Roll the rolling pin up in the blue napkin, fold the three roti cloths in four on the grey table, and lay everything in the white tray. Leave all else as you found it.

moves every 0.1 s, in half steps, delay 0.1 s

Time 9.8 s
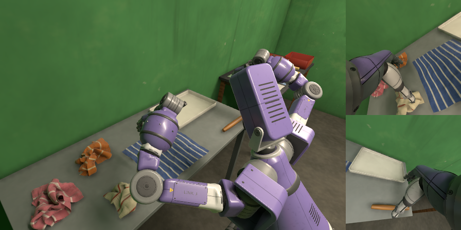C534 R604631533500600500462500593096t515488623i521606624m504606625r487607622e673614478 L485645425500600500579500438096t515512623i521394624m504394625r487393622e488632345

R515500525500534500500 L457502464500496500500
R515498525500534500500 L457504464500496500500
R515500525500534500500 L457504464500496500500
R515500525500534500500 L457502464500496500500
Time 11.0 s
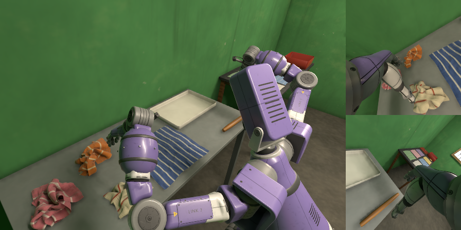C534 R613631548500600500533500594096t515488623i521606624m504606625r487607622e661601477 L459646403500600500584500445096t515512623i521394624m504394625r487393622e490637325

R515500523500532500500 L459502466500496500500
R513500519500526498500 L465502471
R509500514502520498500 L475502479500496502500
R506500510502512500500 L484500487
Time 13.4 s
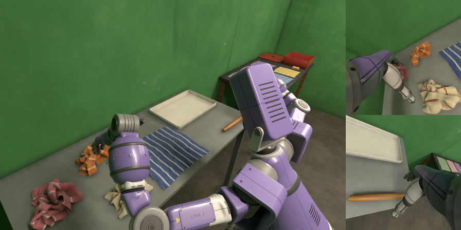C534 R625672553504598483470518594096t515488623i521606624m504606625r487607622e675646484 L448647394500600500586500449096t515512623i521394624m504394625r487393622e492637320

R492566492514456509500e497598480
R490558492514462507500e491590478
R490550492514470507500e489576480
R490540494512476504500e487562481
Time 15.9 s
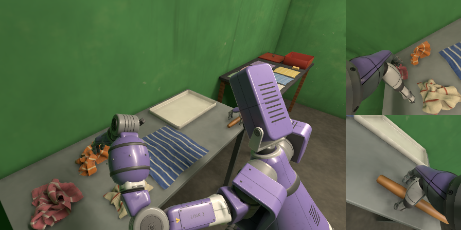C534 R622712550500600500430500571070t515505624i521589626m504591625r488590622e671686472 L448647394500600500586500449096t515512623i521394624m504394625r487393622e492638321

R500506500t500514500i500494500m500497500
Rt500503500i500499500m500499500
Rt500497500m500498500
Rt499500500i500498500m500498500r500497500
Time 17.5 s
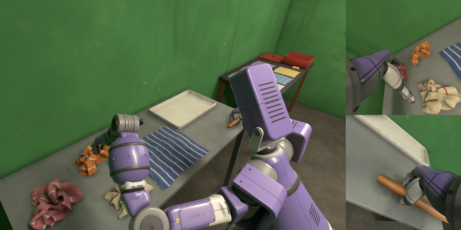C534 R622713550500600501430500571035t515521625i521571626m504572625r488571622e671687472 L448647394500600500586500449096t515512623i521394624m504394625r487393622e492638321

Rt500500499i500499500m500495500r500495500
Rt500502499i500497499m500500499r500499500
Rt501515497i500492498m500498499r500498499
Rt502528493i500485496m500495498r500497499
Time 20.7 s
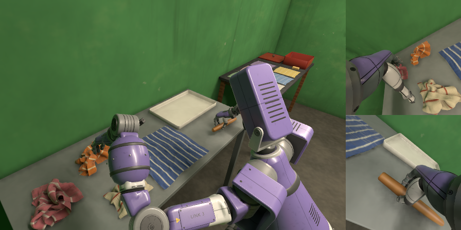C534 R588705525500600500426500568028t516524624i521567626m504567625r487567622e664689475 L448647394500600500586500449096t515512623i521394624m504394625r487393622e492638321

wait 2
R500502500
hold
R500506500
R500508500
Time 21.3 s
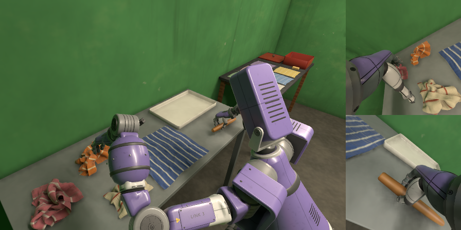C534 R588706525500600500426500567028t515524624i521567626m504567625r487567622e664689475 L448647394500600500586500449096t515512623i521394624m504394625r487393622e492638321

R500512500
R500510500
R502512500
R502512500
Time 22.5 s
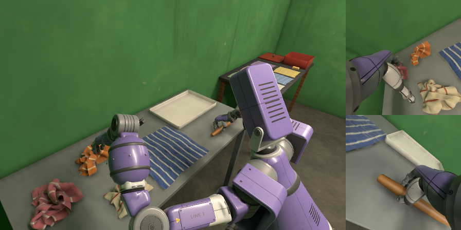C534 R588712524500600500426500567028t516524624i521567626m504567625r487567621e665692472 L448647394500600500586500449096t515512623i521394624m504394625r487393622e492638321

R500500500
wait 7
Rt499520495i500487497m500494498r501498500
Rt500504500i500498500m500499500r500499500
Rt500499500i500501500m500501500r500501500
Rt500499500i500502500m500502500r500502500
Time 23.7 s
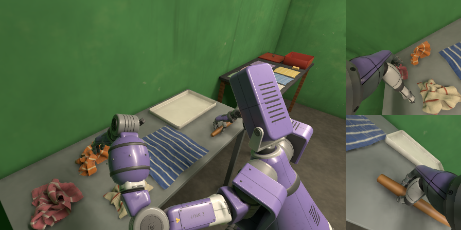C534 R588713525500600500426500568029t515523625i521567626m504567625r488567622e665692472 L448647394500600500586500449096t515512623i521394624m504394625r487393622e492638321

Rt500499500i500502500m500502500r500503500
Rt500499500i500503500m500503500r500503500
Rt500497499i500505499m500505500r500505500
Rt500498499i500504499m500503500
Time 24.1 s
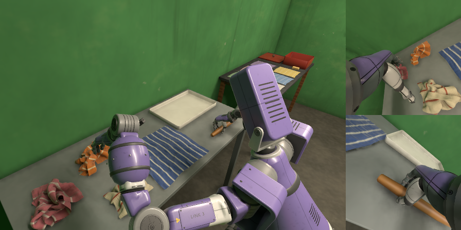C534 R588713525500600500426500568034t515520625i521570626m504569625r488570622e665692472 L448647394500600500586500449096t515512623i521394624m504394625r487393622e492638321

Rt500500499m500502500
Rt500501500
Rt500496500i500505500m500506500r500505500
Rt500495500i500506500m500506500r500506500
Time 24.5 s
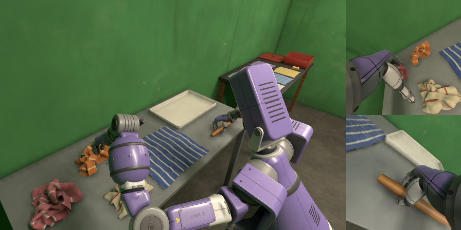C534 R588713525500600500426500567039t515519624i521574625m504573625r488574622e665692472 L448647394500600500586500449096t515512623i521394624m504394625r487393622e492638321

Rm500505500
hold
Rt500496500i500503500m500503500r500504500
Rt500493500i500506500m500506500r500507500
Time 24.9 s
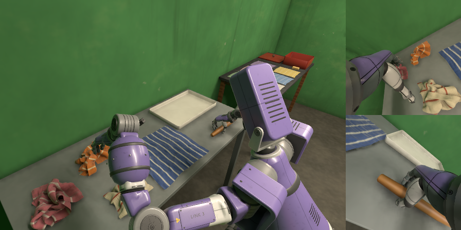C534 R588713525500600500426500567049t515515624i521579625m504579625r488579622e665692472 L448647394500600500586500449096t515512623i521394624m504394625r487393622e492638321

Rm500506500r500506500
hold
hold
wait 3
R504500502t500501500
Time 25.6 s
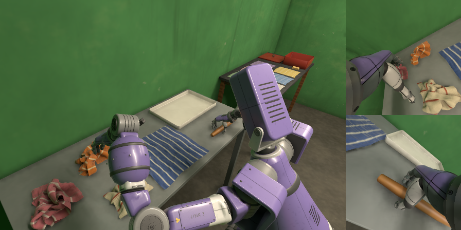C534 R588713525500600500426500567062t515508624i521585625m504585625r488586622e665692472 L448647394500600500586500449096t515512623i521394624m504394625r487393622e492638321

R508500506t500502500i500499500r500499500
R513500515500502500500m500499500
R519500519t500502500i500497500m500497500r500497500
R523500525t500505500m500499500
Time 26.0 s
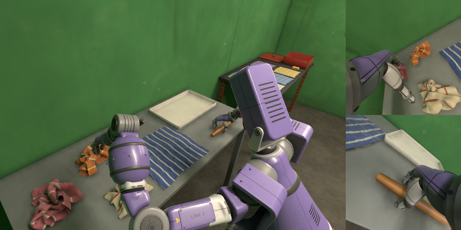C534 R589713526500600500427500568060t515509624i521584625m504585625r488585622e665692472 L448647394500600500586500449096t515512623i521394624m504394625r487393622e492638321

R527500527500502500500t500503500m500498500
R527502527t500503500i500498500r500498500
R527502527500502500500t500508500i500495500m500497500r500497500
R525502525t500500501i500499500m501500500
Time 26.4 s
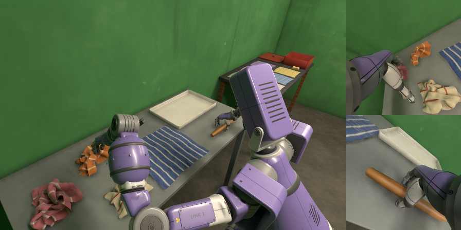C534 R594713531500600500427500569054t515513624i521582625m504583625r488583622e667690472 L448647394500600500586500449096t515512623i521394624m504394625r487393622e492638321

R523500523500502500500t500505500i500497500m500498500
R517500517t500497500i501500500m500498500
R512500512i501500500
Ri500501500
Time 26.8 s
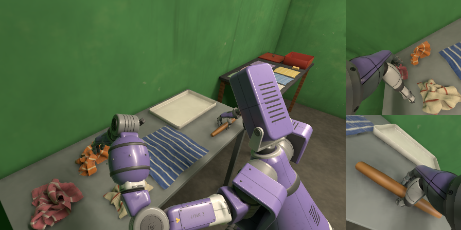C534 R598713535500600500428500569048t515517624i521579625m504581625r488580622e668689472 L448647394500600500586500449096t515512623i521394624m504394625r487393622e492638320

hold
hold
Rt500501500i500499500m500499500r500496500
Rt500505500i500497500
Rt500502500i500498500m500498500r500498500
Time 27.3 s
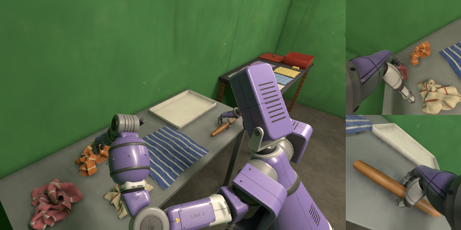C534 R599713537500600500428500569050t515514624i521579625m504580625r488579622e668689472 L448647394500600500586500449096t515512623i521394624m504394625r487393622e492638321

Rt500503500m500499500r500499500
Rt500509499i500495500m500496500r500499500
Rt500501500i500499500m500499500
Rt500506499i500496499m500497499
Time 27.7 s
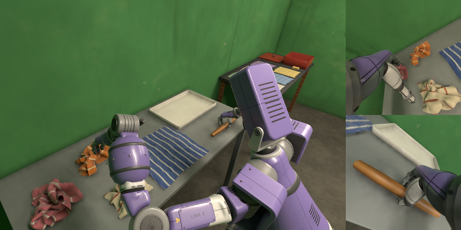C534 R599713537500600500428500569040t515521624i521575625m504577625r488576622e668689472 L448647394500600500586500449096t515512623i521394624m504394625r487393622e492638321

Rt500497500i500501500m500499500
Rt500499500i500500501m500500501r500497500
Rt500503500i500498500m500499500r500494500
Rt501511498i500494499m500497499r500498500
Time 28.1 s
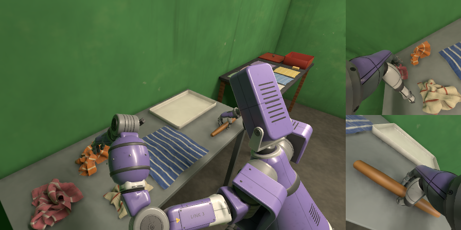C534 R599713537500600500428500569040t515520624i521575626m504576626r488574622e668689472 L448647394500600500586500449096t515512623i521394624m504394625r487393622e492638321

Rt501517497i500490498m500495499
Rt501512498i500494499r500498500
Rt501511498i500493499
Ri499492498m500497499
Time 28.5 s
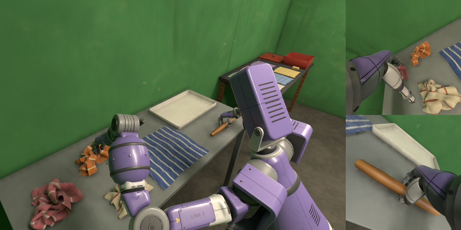C534 R599713537500600500428500569030t516527623i521572625m504572625r488572622e668689472 L448647394500600500586500449096t515512623i521394624m504394625r487393622e492638321

Rt501513497i499489498m500495499r500497499
Rt501514497
hold
Rt501515496
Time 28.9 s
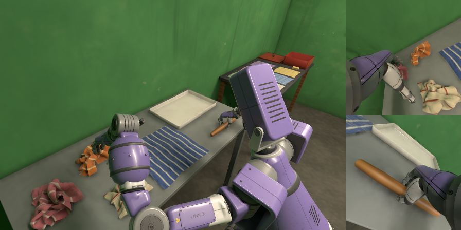C534 R599713537500600500428500569029t516526624i521570625m504571625r488571621e668689472 L448647394500600500586500449096t515512623i521394624m504394625r487393622e492638321

Ri500491498r500499500
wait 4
R496494498
R492486496
R484472491
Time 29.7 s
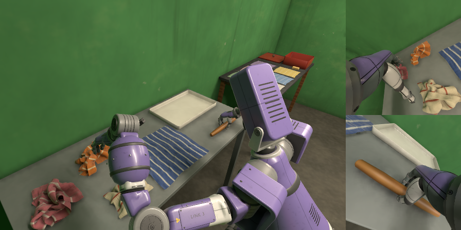C534 R599713536500600500428500569029t516526624i521570625m504571625r487571622e668689472 L448647394500600500586500449096t515512623i521394624m504394625r487393622e492638321

R479462485
R471460479
R465464475
R457474468
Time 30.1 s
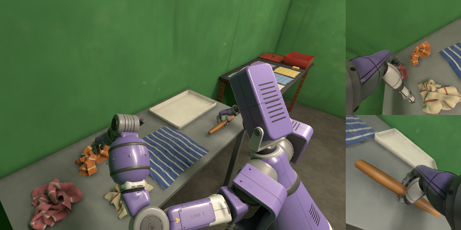C534 R594706533500600500428500569029t516526624i521570625m504571625r487571622e667687475 L448647394500600500586500449096t515512623i521394624m504394625r487393622e492638321

R453486464
R446492456
R438494450
R432496443e457516512
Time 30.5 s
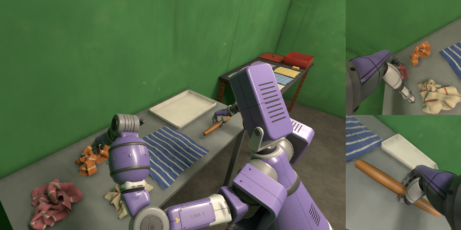C534 R584703525500600500428500570029t516526624i521570625m504571625r487571622e663686478 L448647394500600500586500449096t515512623i521394624m504394625r487393622e492638321

R428496439e447520512
R423496433500498500500e437522514
R419494429
R417496427
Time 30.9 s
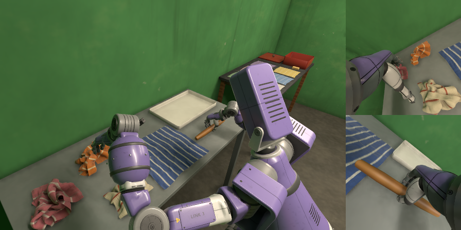C534 R569702512500600500428500569029t516526624i521570625m504571625r487571622e653690481 L448647394500600500586500449096t515512623i521394624m504394625r487393622e492637320

R417496427
R419498427500498500500
R419496427
R419496427t500515496
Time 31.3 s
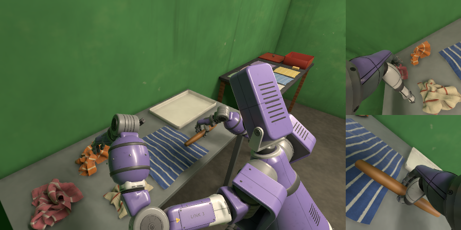C534 R552702497501600500427500569029t516526624i521570625m504571625r487571622e635694482 L448647394500600500586500449096t515512623i521394624m504394625r487393622e492638321

R419498429
R425500433
R428498435500498502500
R436498441
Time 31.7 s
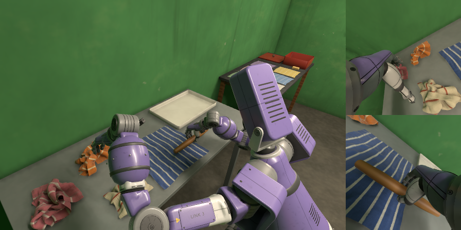C534 R537701482500600500427500568029t515526624i521570625m504571625r487571622e616697479 L448647394500600500586500449096t515512623i521394624m504394625r487393622e492638321

R442498448
R448500454
R452504456
R459510462
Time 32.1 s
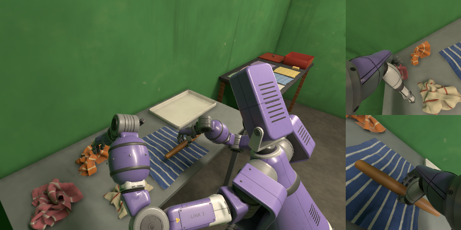C534 R526701472500600500427500568029t515526624i521570625m504571625r487571622e603697474 L448647394500600500586500449096t515512623i521394624m504394625r487393622e492638321

R461514464
R465518467
R465524469
R471524475e482502487
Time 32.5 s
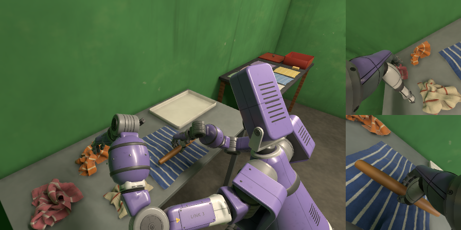C534 R517705464500600500427500568029t515526624i521570625m504571625r487571622e595698469 L448647394500600500586500449096t515512623i521394624m504394625r487393622e492638321

R477522479e488494498
R485516483e492490506
R490510490e496490508
hold
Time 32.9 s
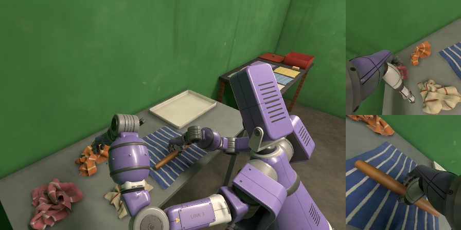C534 R513709460500600500427500568029t515526624i521570625m504571625r487571622e593697468 L448647394500600500586500449096t515512623i521394624m504394625r487393622e492638321

R498500500
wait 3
R500500500500500498500
hold
R500504498
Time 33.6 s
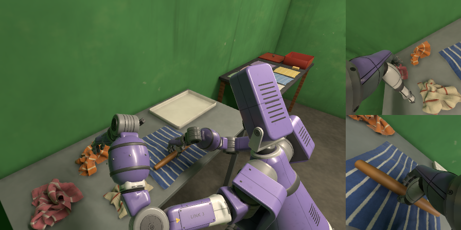C534 R512710460500600500427500568029t515526624i521570625m504571625r487571622e593697468 L448647394500600500586500449096t515512623i521394624m504394625r487393622e492638321

R502506498
R502510498
R502508498500498500500
R502510498
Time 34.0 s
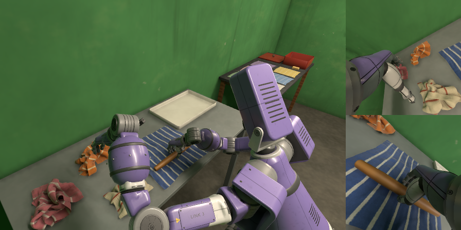C534 R513711459500600500427500568029t515526624i521570625m504571625r487571622e593697468 L448647394500600500586500449096t515512623i521394624m504394625r487393622e492638321

R502508500
R502506500
R500504500
hold
